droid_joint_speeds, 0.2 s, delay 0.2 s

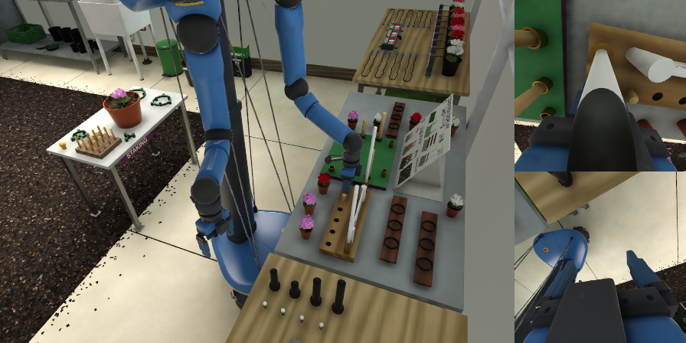R joints 52 -8 114 0 -105 -52, 266 -451 221, 0 0 -100, 0 -100 0, 94. L joints -10 0 74 0 -74 25, 405 157 52, 0 0 -100, 25 -97 0, 38. Torso joints 833. Base. Camera 837 -858 1097, -51 55 -66, 78 62 -8

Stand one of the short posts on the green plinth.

[-0.01, 0.00, 0.00, 0.00, 0.00, 0.00, 0.00, 0.00, 0.00, -0.01, 0.00, 0.00, 0.00, 1.00, 0.000, 0.000, 0.000, 0.00]
